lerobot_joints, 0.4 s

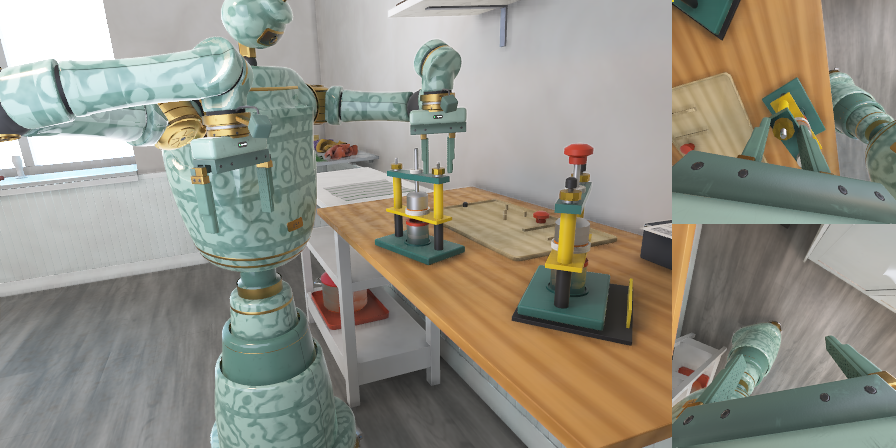R joints 136 81 -119 134 -116 114 -165, 326 -335 1080, 1 0 -100, 0 -100 0, 110. L joints 89 22 -69 93 138 -140 -125, 485 90 1084, 0 0 -100, -93 -37 0, 38. Torso joints 350. Base. Camera 811 -785 1241, -54 79 -28, 83 55 -7
{"right_j1.pos": 135.7, "right_j2.pos": 80.9, "right_j3.pos": -118.5, "right_j4.pos": 134.5, "right_j5.pos": -116.2, "right_j6.pos": 113.6, "right_j7.pos": -165.0, "right_grip.pos": 100, "left_j1.pos": 89.1, "left_j2.pos": 22.0, "left_j3.pos": -68.5, "left_j4.pos": 92.9, "left_j5.pos": 138.1, "left_j6.pos": -140.3, "left_j7.pos": -125.2, "left_grip.pos": 34, "t1.pos": 349.8, "forward.pos": 0.0, "left.pos": 0.0, "turn_left.pos": 0.0}

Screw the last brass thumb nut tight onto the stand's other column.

{"right_j1.pos": 135.7, "right_j2.pos": 80.8, "right_j3.pos": -118.5, "right_j4.pos": 134.4, "right_j5.pos": -116.2, "right_j6.pos": 113.6, "right_j7.pos": -165.0, "right_grip.pos": 100, "left_j1.pos": 97.0, "left_j2.pos": 24.1, "left_j3.pos": -79.5, "left_j4.pos": 93.3, "left_j5.pos": 135.3, "left_j6.pos": -125.9, "left_j7.pos": -87.7, "left_grip.pos": 34, "t1.pos": 349.8, "forward.pos": 0.0, "left.pos": -0.1, "turn_left.pos": 0.0}
